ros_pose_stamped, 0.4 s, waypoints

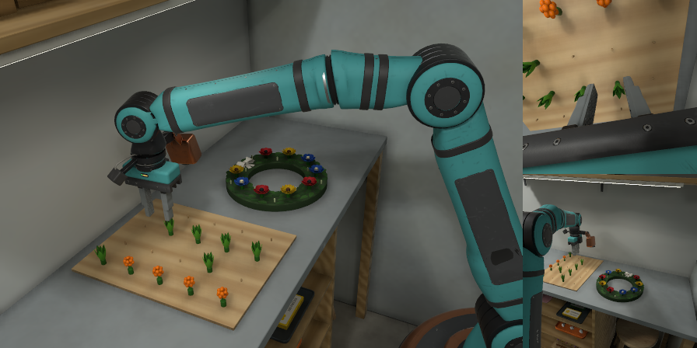R 748 371 100, 0 0 -100, 97 24 0, 38. Camera 36 915 692, 53 -68 -51, -80 -60 -4
pose: {position: {x: 0.7476, y: 0.3705, z: 0.1001}, orientation: {x: 0.616, y: 0.788, z: -0.001, w: 0.002}}
gripper: {position: 0.0384}

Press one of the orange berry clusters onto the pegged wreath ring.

pose: {position: {x: 0.7392, y: 0.4767, z: 0.0783}, orientation: {x: 0.595, y: 0.804, z: 0.000, w: 0.001}}
